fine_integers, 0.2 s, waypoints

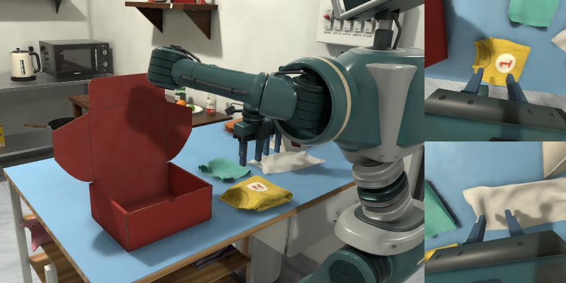R 476 -171 59, 1 -3 -100, -9 -100 3, 42. L 326 91 135, 4 -3 -100, -4 -100 3, 50. Base. Camera -428 869 570, 72 -60 -33, -63 -78 3
47587,-17117,5896,31107,-1429,142,4219,32647,9112,13468,31113,-648,627,5011,0,0,0

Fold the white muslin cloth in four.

46870,-20168,6496,31200,-1432,15,4219,32640,9109,13452,31117,-647,626,5011,-8,1,0
